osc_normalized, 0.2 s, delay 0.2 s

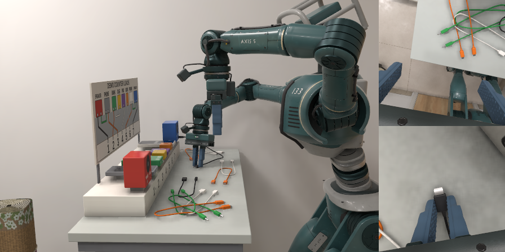R 459 -229 15, 9 17 -98, 87 -49 0, 16. L 362 319 244, 0 0 -100, 0 -100 0, 110. Base. Camera 334 1325 392, 10 -98 -14, -100 -10 -3

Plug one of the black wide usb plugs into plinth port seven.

[0.010, -0.015, 0.094, -0.001, 0.000, -0.055, 1.00, 0.000, 0.000, 0.000, 0.000, 0.000, 0.000, -1.00, 0.000, 0.000, 0.000]
